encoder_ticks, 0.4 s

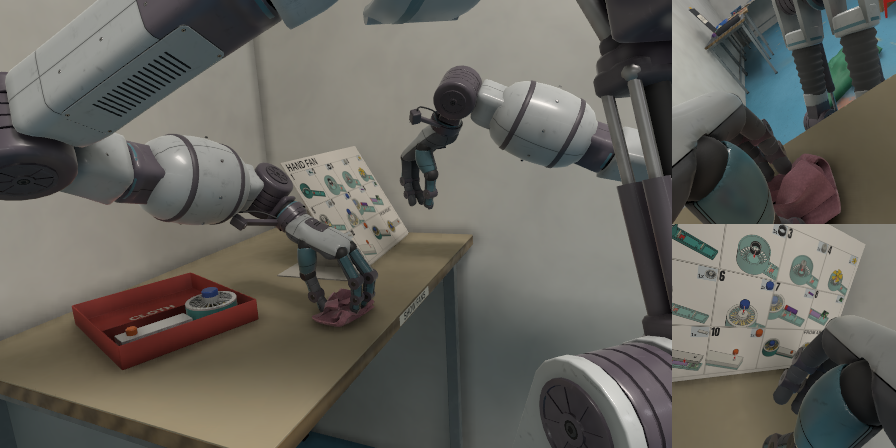R joints 49 30 -47 122 20 -91 46, 613 -36 160, 1 0 -100, 99 17 1, 32, tips 22 32 153, 30 84 155, 6 84 154. L joints 58 60 -71 109 108 -73 -96, 411 212 28, -9 -13 -99, 64 75 -16, 49, tips 22 -25 153, 29 -92 154, 6 -95 154. Torso joints 524. Base. Camera -432 378 358, 96 -20 -21, -22 -97 -8
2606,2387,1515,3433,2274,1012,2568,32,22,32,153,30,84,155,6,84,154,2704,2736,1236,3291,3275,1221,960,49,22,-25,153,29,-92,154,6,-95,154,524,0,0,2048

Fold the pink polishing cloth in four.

2606,2387,1515,3432,2274,1012,2568,32,21,31,154,30,84,155,6,85,154,2701,2736,1242,3278,3291,1213,942,42,21,-27,153,29,-89,155,6,-89,154,524,0,0,2048
